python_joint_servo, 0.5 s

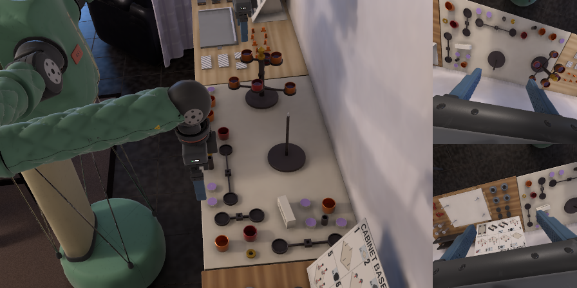R joints 20 112 -11 108 113 -91 12, 574 -679 611, 0 1 -100, 0 100 1, 110. L joints 105 21 -85 100 -75 97 -98, 724 -86 589, 0 1 -100, -3 100 1, 83. Torso joints 849. Base. Camera 634 -1354 1397, -2 70 -72, 100 -6 -8
right.servo_j([0.342, 1.957, -0.193, 1.881, 1.964, -1.588, 0.213])
right.gripper.move(0.110)
left.servo_j([1.839, 0.365, -1.489, 1.747, -1.317, 1.697, -1.708])
left.gripper.move(0.083)
torso.move(0.849)
base.move(0.000, 0.000, 0.000)

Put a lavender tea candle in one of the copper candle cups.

right.servo_j([0.342, 1.957, -0.192, 1.881, 1.964, -1.588, 0.213])
left.servo_j([1.761, 0.316, -1.557, 1.810, -1.405, 1.596, -1.435])
left.gripper.move(0.054)
